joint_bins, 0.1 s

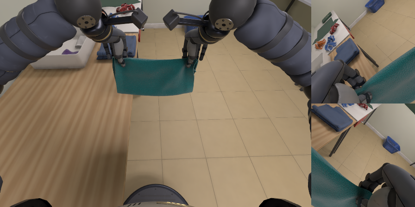R joints 84 36 -60 118 60 -103 65, 510 -110 1127, 1 0 -100, 100 8 1, 2, tips 15 41 123, 23 58 126, 4 58 125, -13 52 122, -28 53 109. L joints 86 37 -62 117 62 -102 65, 511 111 1129, 0 1 -100, -100 7 0, 3, tips 20 -42 123, 21 -61 126, 4 -59 124, -13 -55 122, -27 -56 109. Torso joints 706. Base. Head 0 53. Camera 125 -1 1410, 61 0 -80, 0 -100 0

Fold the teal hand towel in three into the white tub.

128 128 128 128 128 128 128 0 128 128 128 128 128 128 128 128 128 128 128 128 128 128 128 128 128 128 128 128 128 128 0 128 128 128 128 128 128 128 128 128 128 129 127 128 128 128 128 128 128 128 128 128
